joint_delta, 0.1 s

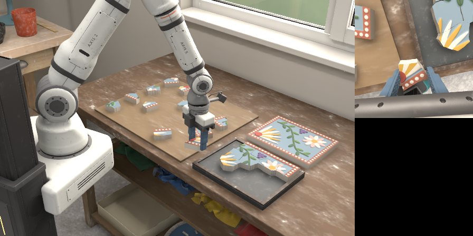R joints 49 30 125 1 25 -23, 340 -315 82, 1 0 -100, -45 -90 0, 51. Torso joints 527. Base. Camera -742 -825 873, 76 41 -51, 48 -88 1

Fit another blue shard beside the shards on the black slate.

R561526454499519580490 B500500500
